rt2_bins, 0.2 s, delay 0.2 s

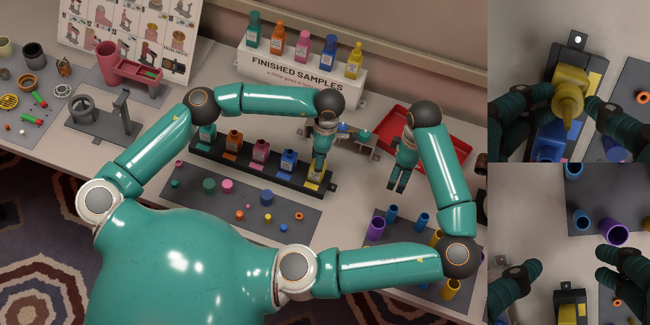R 456 -383 179, -1 1 -100, -100 6 1, 47, tips 0 -33 145, 12 31 147, -12 31 147. L 479 -180 102, -1 -1 -100, -98 -20 1, 24, tips 0 21 145, 12 -21 147, -12 -19 146. Base. Camera -477 -301 1520, 52 18 -84, 35 -94 2

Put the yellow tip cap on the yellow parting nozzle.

0 128 128 128 128 128 128 159 128 128 128 128 128 128 128 128 128 128 128 147 128 128 128 187 128 127 128 128 129 128 128 128 128 128 128 128
